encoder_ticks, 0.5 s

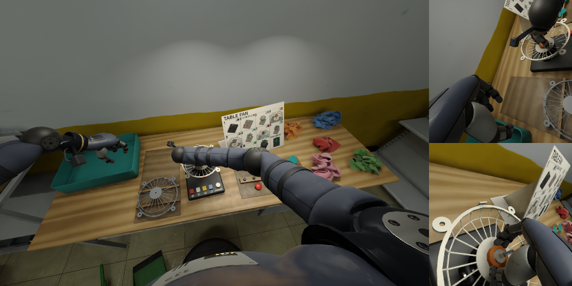R joints 54 0 -87 61 24 -94 119, 563 -25 105, 0 -2 -100, 61 -79 2, 36, tips 13 21 124, 25 70 125, 7 75 126, -10 43 56, -22 42 51. L joints 65 70 -73 104 86 -48 -18, 532 299 303, 6 6 -100, -68 74 0, 26, tips 15 -19 124, 15 -76 125, 6 -44 74, -10 -40 66, -21 -39 60. Torso joints 880. Camera 127 -15 786, 62 -13 -77, -21 -98 0
2666,2053,1057,2738,2318,980,3407,36,13,21,124,25,70,125,7,75,126,-10,43,56,-22,42,51,2784,2845,1214,3237,3026,1499,1845,26,15,-19,124,15,-76,125,6,-44,74,-10,-40,66,-21,-39,60,880

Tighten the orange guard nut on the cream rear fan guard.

2684,2073,1076,2798,2329,928,3402,57,13,11,124,24,83,125,7,83,126,-10,41,60,-21,40,56,2784,2845,1214,3236,3027,1499,1845,26,15,-19,124,15,-76,125,6,-44,74,-10,-41,66,-21,-39,60,880
